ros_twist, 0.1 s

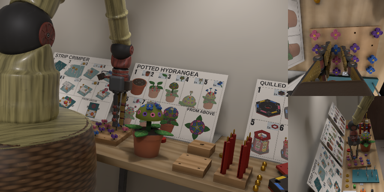R 521 274 59, -1 -1 -100, -87 -50 1, 23. Base. Camera -255 -707 412, 67 72 -19, 74 -66 8

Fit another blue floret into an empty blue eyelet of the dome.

twist: {linear: {x: 0.010, y: -0.044, z: 0.129}, angular: {x: 0.02, y: 0.22, z: 0.26}}
gripper: {position: 0.021}
cmd_vel: {linear: {x: 0.000, y: 0.000}, angular: {z: 0.00}}
